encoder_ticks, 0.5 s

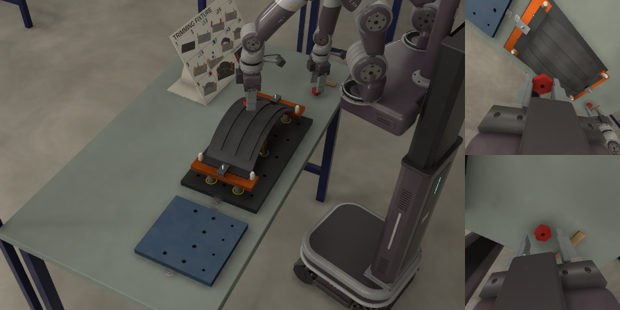R joints -19 40 44 87 -1 8 -39, 380 -75 50, 0 0 -100, 86 -52 0, 56. L joints 45 5 29 105 0 41 2, 299 427 300, 0 0 -100, 72 -70 -1, 39. Torso joints 830. Base. Camera -531 1424 1320, 48 -53 -69, -74 -67 0
1826,2502,2554,3038,2042,2144,1607,56,2556,2102,2379,3239,2043,2518,2066,39,830,0,0,2048

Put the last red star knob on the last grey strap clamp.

1830,2502,2555,3039,2041,2143,1601,56,2555,2098,2379,3243,2043,2518,2067,27,830,0,0,2048
